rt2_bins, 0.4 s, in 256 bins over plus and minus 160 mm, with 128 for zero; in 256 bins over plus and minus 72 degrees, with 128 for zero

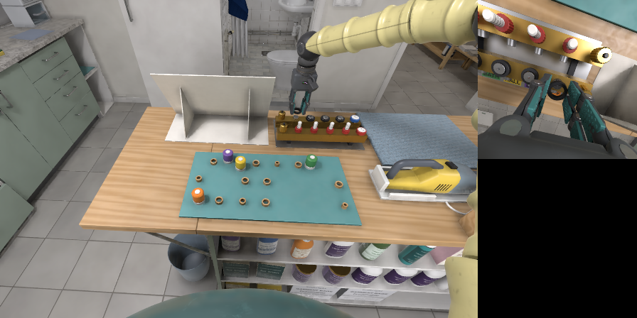R 903 -267 111, 0 0 -100, 8 100 0, 33. Base. Camera 131 -4 623, 70 -3 -72, -4 -100 0

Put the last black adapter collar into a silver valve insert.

0 128 128 113 128 128 128 255 128 128 128
